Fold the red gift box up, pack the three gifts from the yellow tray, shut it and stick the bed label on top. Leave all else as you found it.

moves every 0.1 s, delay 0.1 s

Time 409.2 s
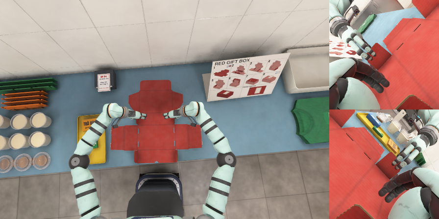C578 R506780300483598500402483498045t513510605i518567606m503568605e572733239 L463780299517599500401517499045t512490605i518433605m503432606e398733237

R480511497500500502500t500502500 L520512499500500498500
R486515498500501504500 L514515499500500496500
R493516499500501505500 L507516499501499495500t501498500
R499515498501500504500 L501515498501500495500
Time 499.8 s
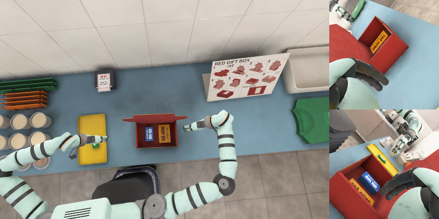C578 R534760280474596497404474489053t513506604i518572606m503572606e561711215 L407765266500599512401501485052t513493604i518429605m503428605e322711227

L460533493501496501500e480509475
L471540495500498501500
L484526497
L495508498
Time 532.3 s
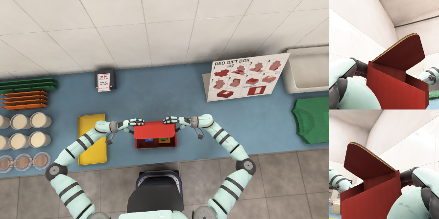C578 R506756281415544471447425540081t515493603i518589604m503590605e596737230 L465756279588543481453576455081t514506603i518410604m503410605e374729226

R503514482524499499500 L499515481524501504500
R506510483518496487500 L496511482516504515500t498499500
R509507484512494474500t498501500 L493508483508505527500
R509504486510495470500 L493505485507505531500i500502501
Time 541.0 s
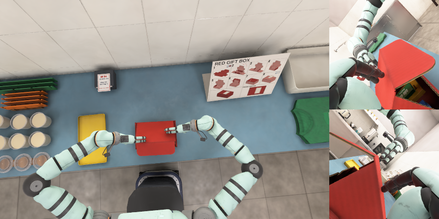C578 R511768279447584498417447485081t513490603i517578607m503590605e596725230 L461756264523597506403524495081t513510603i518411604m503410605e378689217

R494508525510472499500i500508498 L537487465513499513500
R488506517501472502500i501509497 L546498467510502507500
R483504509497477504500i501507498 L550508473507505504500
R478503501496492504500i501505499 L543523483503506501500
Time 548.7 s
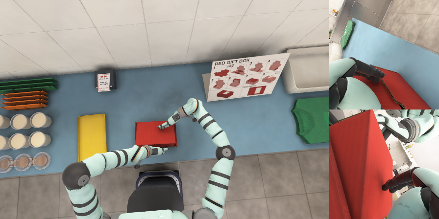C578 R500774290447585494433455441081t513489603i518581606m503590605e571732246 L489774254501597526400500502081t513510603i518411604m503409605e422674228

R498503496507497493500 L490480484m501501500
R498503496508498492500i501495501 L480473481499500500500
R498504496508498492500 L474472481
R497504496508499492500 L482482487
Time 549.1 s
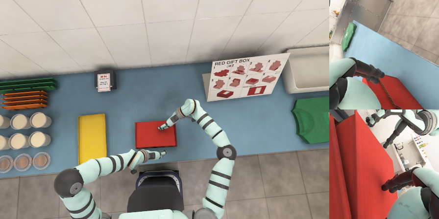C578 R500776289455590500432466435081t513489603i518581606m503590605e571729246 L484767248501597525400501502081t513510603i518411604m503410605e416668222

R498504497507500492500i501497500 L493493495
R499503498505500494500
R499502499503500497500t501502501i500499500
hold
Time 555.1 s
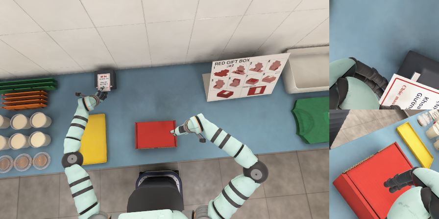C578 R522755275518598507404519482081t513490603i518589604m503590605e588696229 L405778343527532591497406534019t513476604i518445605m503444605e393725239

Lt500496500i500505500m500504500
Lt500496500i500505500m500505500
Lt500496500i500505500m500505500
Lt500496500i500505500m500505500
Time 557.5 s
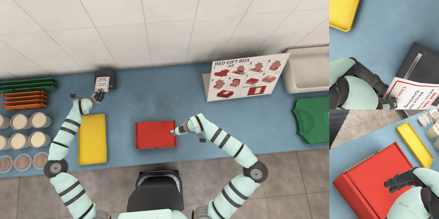C578 R522756276518598507404519482081t513490603i518589604m503590605e588696229 L411758333527532591497406534000t513466604i517458605m503456605e384707231

L547498457499501500500
L547498458499502500500
L547498457
L547498457
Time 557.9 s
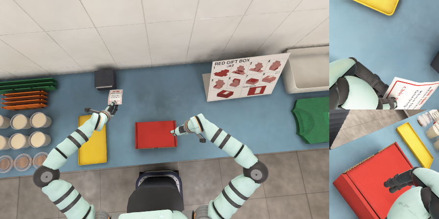C578 R522755275518598507404519482081t513490603i518589604m503590605e588696229 L431758314528531591498406533000t513466604i517458605m503456605e382696225

L547498457499501500500e516484503
L548499457e519486506
L547499457499502500500e521489508
L547498457e525490510
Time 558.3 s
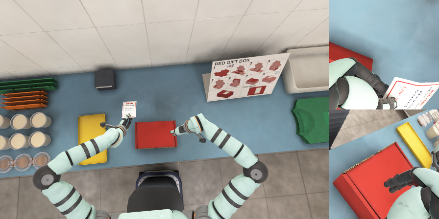C578 R522755275518598507404519482081t513490603i518589604m503590605e588696230 L452758296528532590498406534000t513466604i517458605m503456605e388689226

R497500501 L546498458e529492512
R492502505 L546498458500501500500e533492512
R488503507500501500500 L545501462e538494513
R487504508 L543506468499501499500e540500514
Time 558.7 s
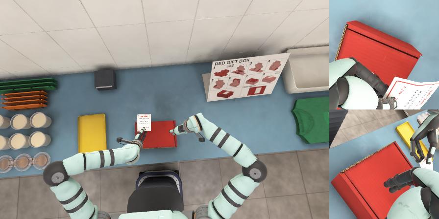C578 R520756277518598507404519482081t513490603i518589604m503590605e586696231 L473757277530532590499406534000t513466604i517458605m503456605e401684230

R487503508 L538512476e538505514
R487503507 L530519485498501500500
R487503507 L519521490
R487504507500501500500 L507522491
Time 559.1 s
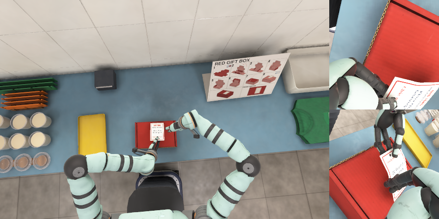C578 R515758281518598507403519482081t513490603i518589604m503590605e581697235 L490763266530533589499406535000t513466604i517458605m503456605e419685236

R490502505 L500516493
R495500502 L499507496
hold
hold
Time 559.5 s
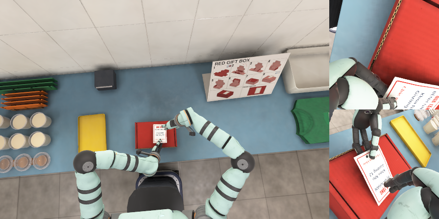C578 R511760283518598506403519483081t513490603i518589604m503590605e577699238 L492771264531534589499407536000t513466604i517458605m503456605e423690239

hold
hold
hold
R499498499 L497499499
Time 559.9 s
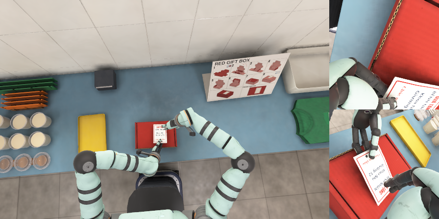C578 R511760283518598506403519483081t513490603i518589604m503590605e577699238 L492771264531534589499407536000t513466604i517458605m503456605e423691239

hold
L498499499
R499498499
hold
hold
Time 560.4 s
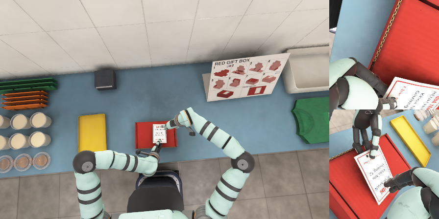C578 R511760283518598506403519483081t513490603i518589604m503590605e577699238 L491771264531534589499407536000t513466604i517458605m503456605e422691239

R489504499501499500500 L499499499500499500500
R476512500501498500500 L499498500500498500500
R476521500500498500500 L499498501500497500500
R484529500 L499499501500497500500t501490496m500502499
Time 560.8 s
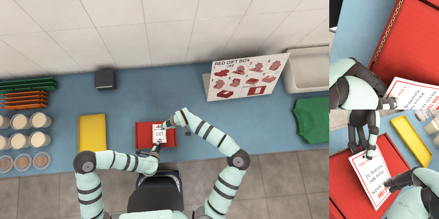C578 R505764284518598507404519481081t513490603i518589604m503590605e574700241 L491771264529534589498407536000t513466604i517458605m503456605e422691239

R493526499
R498518498 Lt501491497i500506498m500501500
R500509498 Lt500496499i500503499
Lt500501500i500501500m501500500
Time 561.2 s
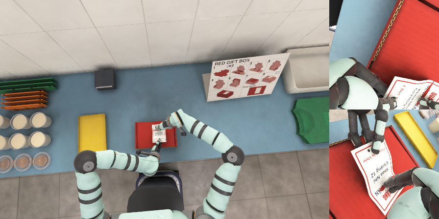C578 R501773284517598507404518481081t513490603i518589604m503589604e570705244 L491771265527534590497407536000t513466604i517457606m503456605e423691239

Lt500502500i500500499m500499499
Lt500502500i500499500m500498500
R501505499m501502502 Lt500502500i500497499m500497500
R501505499 Lt500503500i500492501m500495500
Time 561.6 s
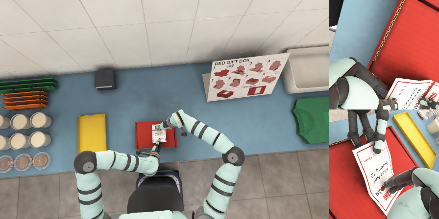C578 R502773284516598508403517481081t513490603i518589604m503589604e571706244 L491771264527534590497407536000t512469604i517458605m503455605e423691239

Lt500509500i500488498m500490500
Li500483498
Rm501502501 Li501485497m500491501
Li501494500m500491501
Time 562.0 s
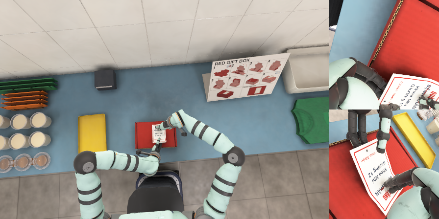C578 R502773284515599508403516481081t513490603i518589604m503589605e571706244 L491770265527534590497407536017t512476604i517444604m503450604e423691239

Rm501503501 Li501502501m500490501
Li500504502m500490501
L498499496i500503501m500490501
L498497492m500489502
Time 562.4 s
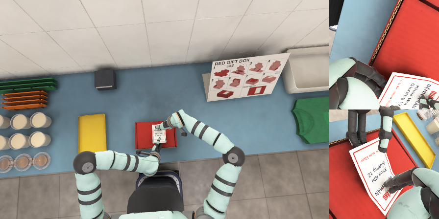C578 R502773284515599508403516481081t513490603i518589604m504589605e571706244 L491770264527534590497407536021t512478604i518442605m503446604e423691239

Rm500504501 L497497485501500500500
L497498478i500501500e504495498
L496497473e506494497
Rm497500502 L496495471t500502500i499502499m501496500e505491496
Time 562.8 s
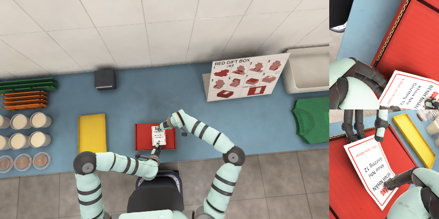C578 R501773284515599507403516480081t513490603i518589604m508593604e572706244 L490769259527533590497406535026t512478604i519440606m503439606e423689238

Rm496497503 L482487475494498501500t500507500i499496499m501491499
Rm496493503 L464477483487494503500t500513500i499489499m500490499
Rm495490503 L453472489483493503500t500517500i499480499m499489499
Rm495489503 L451471491483493503500t500518500i499475498m499488500
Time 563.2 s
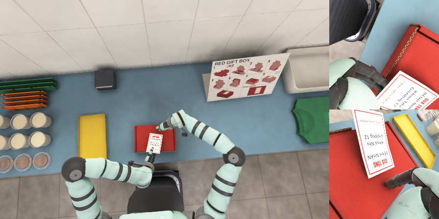C578 R502773283515599507403516480081t513490603i518589604m506598604e571707244 L479763250522545587497411546042t512486605i518434605m504429605e416683234

Rm495488503 L466480494488495502500t500519500i499473496m500486500
Rm495487503 L488492498494498501500t500516498i500477493m500486500
Rm495487502 Li500485494
Rm495487502 Li500494496
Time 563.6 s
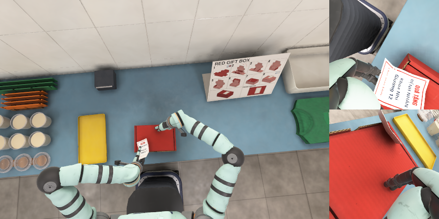C578 R501773283515599507403516480081t513490603i518589604m505595605e571707244 L468756247517557580496419559081t512509604i517403601m503413605e398680225

Rm496487502 Li501499499
Rm497488503 Lt501500500i501502500
Rm497487503 Li501503501
Li501503501
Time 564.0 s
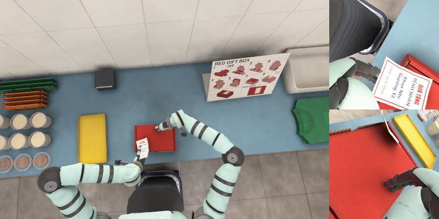C578 R501773283515599507403516480081t513490603i518589604m502591604e571707244 L468757247516557580496419559081t513510603i517404601m503411605e398680225

L501499501i501502501
Rm498487503 Li500501500
Li500501500
Rm499489503
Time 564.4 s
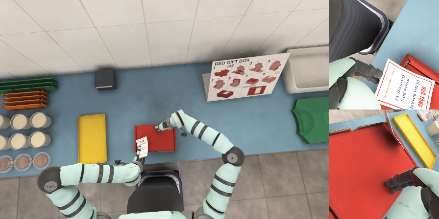C578 R501773283515599507403516480081t513490603i518589604m502589605e571707244 L468756248516557580496419559081t513510603i518410604m503411605e398680225

Rm500489502
hold
hold
Li500496498
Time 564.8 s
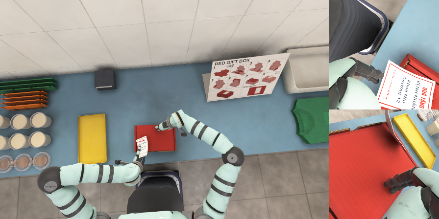C578 R501773283515599507403516480081t513490603i518589604m502589605e571707244 L468757248516557580496419559081t513510603i518413605m503411605e398680225

Rm500490502 Lt499500500
Li500495498
hold
Rm500490502
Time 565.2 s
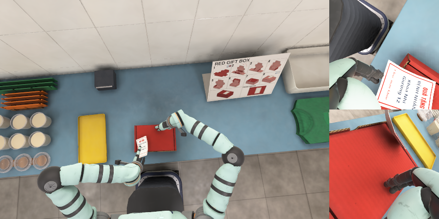C578 R501773284515599507403516480081t513490603i518589604m503589605e571707244 L468757248516557580496419559081t513510603i518412604m503411605e398680225

Li501496498
Rm501490502
hold
Li500497499
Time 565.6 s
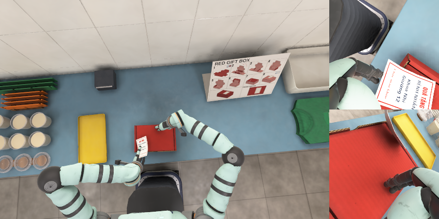C578 R501773284515599508403516481081t513490603i518589604m503589605e571707244 L468757248516557580496419559081t512510603i518410604m503411605e398680225

hold
hold
hold
Li500501500
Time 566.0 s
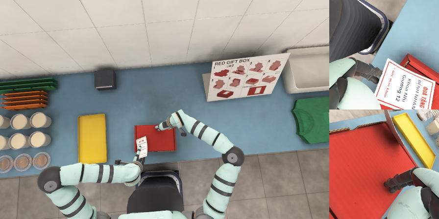C578 R501773284515599508403516481081t513490603i518589604m503589605e571706244 L468757248516557580496419559081t512510603i518408603m503411605e398680225

hold
Rm501491503
Li500501500
Li500501501
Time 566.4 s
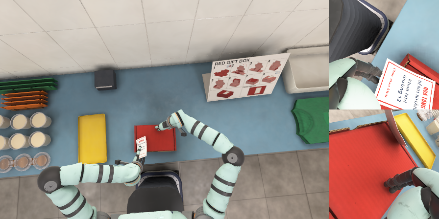C578 R501773284515599508403516481081t513490603i518589604m503590605e571706244 L468756248516557580496419559081t512510603i518409603m503411605e398680225

hold
Li499502500
Li499502500
Rm500490502
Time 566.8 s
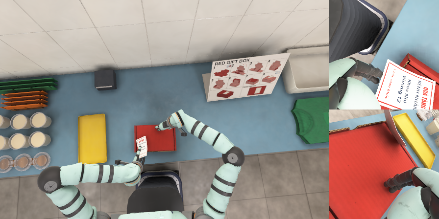C578 R501773284515599508403516481081t513490603i518589604m504590606e571706244 L468757248516557580496419559081t512510603i518411604m503411605e398680225

hold
hold
Li501502500
Li501504501
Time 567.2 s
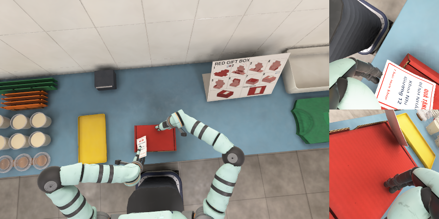C578 R501773284515599508403516481081t513490603i518589604m503590605e571706244 L468757248516557580496419559081t512510603i517412604m503411605e398680225

Li500505501
Li500506502
Li500506502
Rm501491501 Li500506502
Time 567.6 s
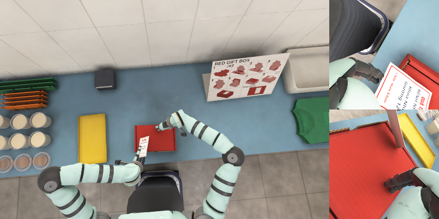C578 R501773284515599508403516481081t513490603i518589604m503590605e571706244 L468757248516557580496419559081t512510603i518418605m503411605e398680225

hold
hold
hold
Li500499500
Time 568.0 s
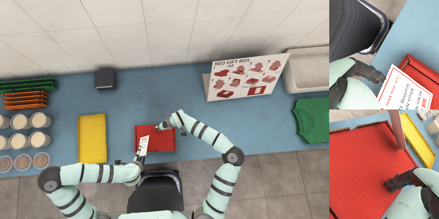C578 R501773284515599508403516481081t513490603i518589604m504590604e571707244 L468757248516557580496419559081t512510603i518422607m503411605e398680225

hold
Rm500490503 Li500498499
hold
Li499498499
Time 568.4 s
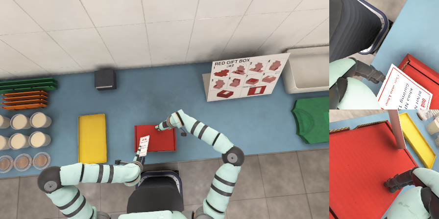C578 R501773284515599508403516481081t513490603i518589604m503590605e571706244 L468756248516557580496419559081t512510603i518421606m503411605e398680225

hold
hold
hold
Li500501500
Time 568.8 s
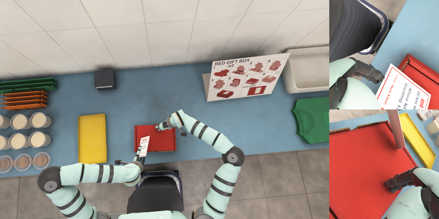C578 R501773284515599508403516481081t513490603i518589604m503590605e571706244 L468757248516557580496419559081t512510603i517420606m503411605e398680225

Li500501501
Li501502501
Rm501490503 Li501501500
hold
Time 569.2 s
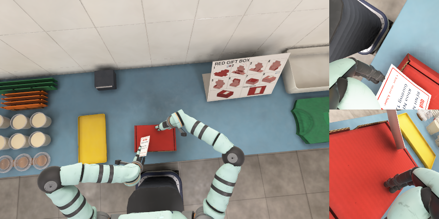C578 R501773284515599508403516481081t513490603i518589604m503590605e571706244 L468757248516557580496419559081t512510603i517421607m503411605e398680225

hold
hold
hold
hold
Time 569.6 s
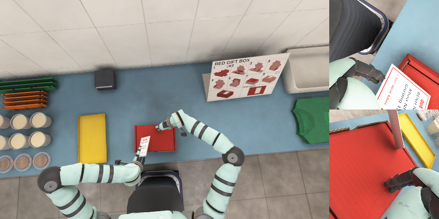C578 R501773284515599508403516481081t513490603i518589604m504590606e571706244 L468757248516557580496419559081t512510603i518421606m503411605e398680225

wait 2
Li500501500
Rm500490502
Li499501501
hold
Li499501500
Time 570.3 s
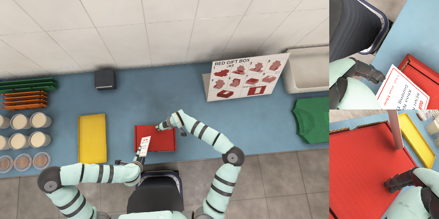C578 R501773284515599508403516481081t513490603i518589604m503590605e571706244 L468757248516557580496419559081t512510603i517422606m503411605e398680225

Li500501500
hold
Li501499500
Rm501491501
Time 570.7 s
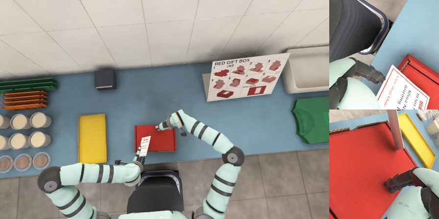C578 R501773284515599508403516481081t513490603i518589604m503589605e571706244 L468757248516557580496419559081t512510603i517422607m503411605e398680225

Li500498500
hold
hold
Li500499499
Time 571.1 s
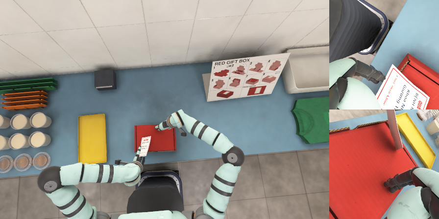C578 R501773284515599508403516481081t513490603i518589604m504590604e571707244 L468757248516557580496419559081t512510603i517420607m503411605e398680225

hold
Rm501490503 Li500498499
hold
Li500500501
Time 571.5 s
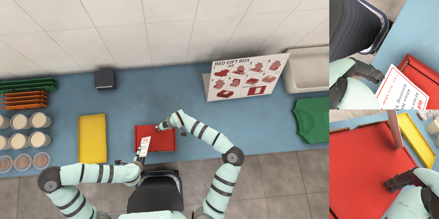C578 R501773284515599508403516481081t513490603i518589604m504590605e571706244 L468756248516557580496419559081t512510603i517419606m503411605e398680225

Rm500490503 Li500501501
hold
hold
hold
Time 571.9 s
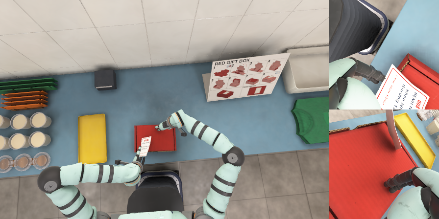C578 R501773284515599508403516481081t513490603i518589604m503590605e571706244 L468756248516557580496419559081t512510603i517420606m503411605e398680225

Li501499499
hold
Li501498499
hold
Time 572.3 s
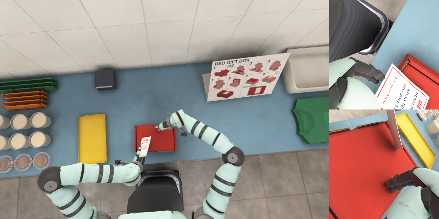C578 R501773284515599508403516481081t513490603i518589604m503590605e571706244 L468757248516557580496419559081t512510603i518419606m503411605e398680225

Li500500501
hold
Li499502500
hold
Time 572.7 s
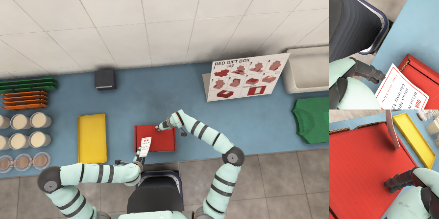C578 R501773284515599508403516481081t513490603i518589604m503590605e571706244 L468757248516557580496419559081t512510603i518418606m503411605e398680225

Li499500499
hold
hold
Rm501491502
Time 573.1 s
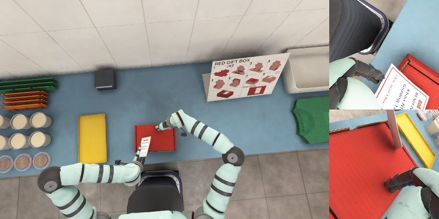C578 R501773284515599508403516481081t513490603i518589604m503590605e571706244 L468757248516557580496419559081t512510603i517419606m503411605e398680225

Li500501500
Li500502501
hold
Li500502501
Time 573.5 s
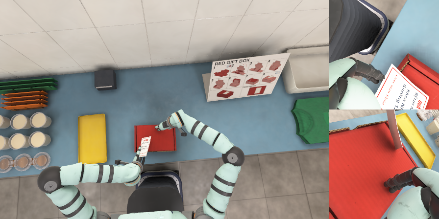C578 R501773284515599508403516481081t513490603i518589604m504590605e571706244 L468757248516557580496419559081t512510603i517420606m503411605e398680225

Li501502500
hold
Li501500500
hold
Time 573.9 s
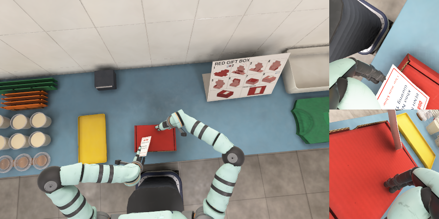C578 R501773284515599508403516481081t513490603i518589604m504590605e571706244 L468757248516557580496419559081t512510603i518422606m503411605e398680225

hold
Li499499500
hold
hold
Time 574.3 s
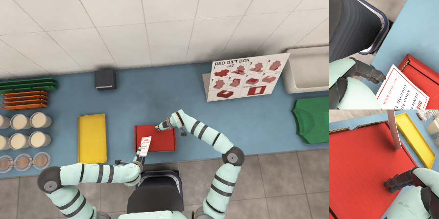C578 R501773284515599508403516481081t513490603i518589604m504590605e571706244 L468757248516557580496419559081t512510603i518421606m503411605e398680225

L503498500500500502500
L505496499501500505500
L509495499501500509500i500499500e525488502
L513495499501500512500e535486503
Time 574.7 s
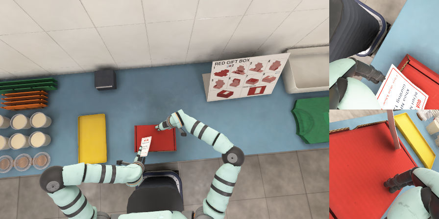C578 R501773284515599508403516481081t513490603i518589604m504589605e571706244 L469756247513558581501418558081t512510603i517421606m503411605e401678226

L516496499501500514500e543488503
L519498499501501516500i500499499
L515499499501501512500
L507499500501500505500
